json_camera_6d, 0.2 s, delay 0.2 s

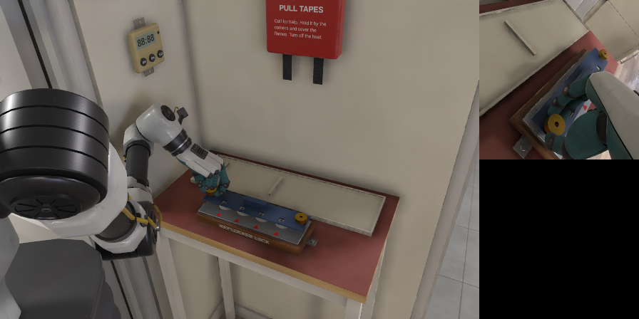R -72 76 985, 6 84 54, 97 8 -23, 19, tips 14 28 124, 25 62 125, 6 64 125, -10 42 56, -22 41 51. Base. Camera 1525, -6 -84 -54
{"arm": {"position": [-0.072, 0.076, 0.985], "rotation": [0.233, -0.540, 0.809, 0.970, 0.076, -0.229], "gripper": 0.019, "thumb": [0.014, 0.028, 0.124], "index": [0.025, 0.062, 0.125], "middle": [0.006, 0.064, 0.125], "ring": [-0.010, 0.042, 0.056], "little": [-0.022, 0.041, 0.051]}, "base": [0.000, 0.000, 0.000]}

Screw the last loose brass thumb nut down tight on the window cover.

{"arm": {"position": [-0.071, 0.076, 0.985], "rotation": [-0.187, -0.527, 0.829, 0.980, -0.154, 0.123], "gripper": 0.021, "thumb": [0.014, 0.026, 0.124], "index": [0.025, 0.064, 0.125], "middle": [0.006, 0.066, 0.125], "ring": [-0.010, 0.042, 0.056], "little": [-0.021, 0.041, 0.051]}, "base": [0.000, 0.000, 0.000]}
